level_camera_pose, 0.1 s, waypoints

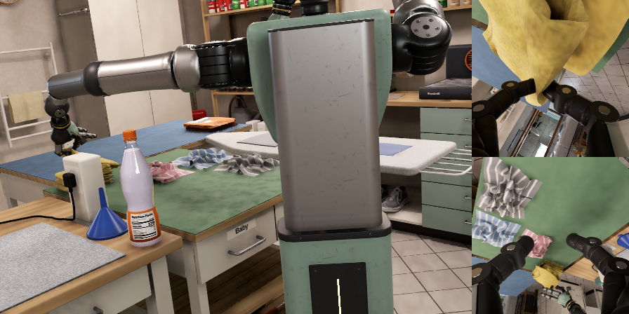R 103 102 1624, -27 96 6, -13 2 -99, 34, tips 0 -27 145, 23 103 129, 0 25 146, -23 103 129. L -632 351 1749, -17 78 60, -61 40 -69, 1, tips 0 0 139, 23 -105 127, 0 -19 142, -23 -103 129. Base. Camera 1347, -2 24 97, 99 10 0
R526526656473596506487502401034t500500500i500500500m500500500r500500500 L342588687483578560439540431001t500500500i500500500m500500500r500500500 B500500500

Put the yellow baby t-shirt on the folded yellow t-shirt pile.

Rt500501500 L341590686484577561440542432001t500494497i500499499m500507497
